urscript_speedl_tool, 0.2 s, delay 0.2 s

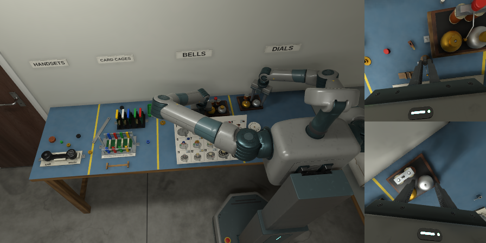R 495 1369 1140, 0 100 0, 81 0 -59, 68. L 88 1357 989, -1 99 10, 100 0 8, 17. Base. Camera 1421, -2 81 58, 100 2 0

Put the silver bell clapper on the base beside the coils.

speedl(in_tool([-0.094, 0.079, -0.209, 0.01, -0.01, -0.11]), a=5) # right
rq_move(163) # right
speedl(in_tool([0.030, 0.131, -0.159, 0.00, 0.00, 0.00]), a=5) # left
rq_move(255) # left
set_base([0.000, 0.000, 0.00])
